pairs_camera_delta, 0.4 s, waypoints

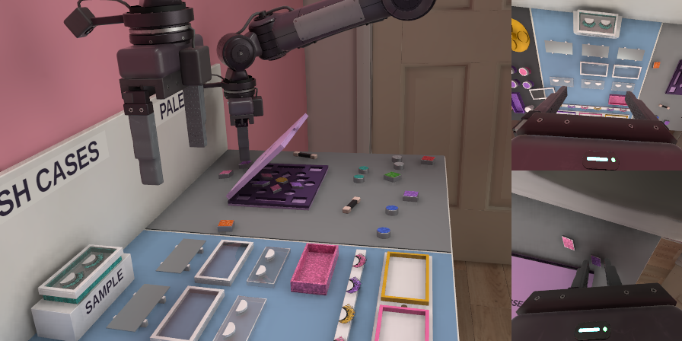R -24 -40 1143, 7 94 35, -6 -34 94, 28. L -87 -19 597, 7 94 35, 29 -35 89, 110. Base. Camera 391, -7 -94 -35

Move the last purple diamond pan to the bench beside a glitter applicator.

R: position x=+2 y=+19 z=+6 rotation rx=+0.2 ry=+0.1 rz=+0.1 | L: position x=+0 y=+0 z=+0 rotation rx=+0.1 ry=+0.0 rz=+0.0 | base forward=+0 left=+0 turn_left=+0.0
